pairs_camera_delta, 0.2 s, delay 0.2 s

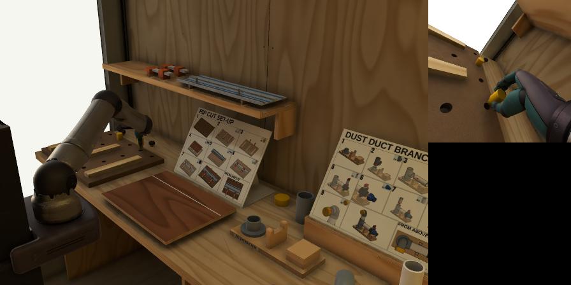R -350 -10 2018, -8 70 71, -19 -71 68, 24, tips 15 26 124, 24 64 126, 7 66 125, -10 43 56, -22 42 51. Base. Camera 811, -1 -93 -37

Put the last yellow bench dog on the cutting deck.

position x=-2 y=+8 z=+2 rotation rx=-5.7 ry=+0.7 rz=-1.0 grip=-15 thumb thumb_x=+1 thumb_y=+15 thumb_z=-4 index index_x=-1 index_y=-7 index_z=-2 middle middle_x=+0 middle_y=-6 middle_z=-2 ring ring_x=+0 ring_y=+0 ring_z=+0 little little_x=+1 little_y=-1 little_z=+1 | base forward=+0 left=+0 turn_left=+0.0
